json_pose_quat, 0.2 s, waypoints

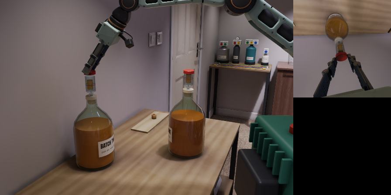R 768 306 397, 53 22 -82, -39 92 -1, 42. Base. Camera 47 1016 579, 53 -80 -29, -83 -55 -1
{"arm": {"position": [0.768, 0.306, 0.397], "rotation": [0.294, -0.188, 0.935, 0.056], "gripper": 0.042}, "base": [0.000, 0.000, 0.000]}

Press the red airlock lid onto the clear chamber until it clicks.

{"arm": {"position": [0.768, 0.306, 0.396], "rotation": [0.295, -0.190, 0.935, 0.055], "gripper": 0.031}}
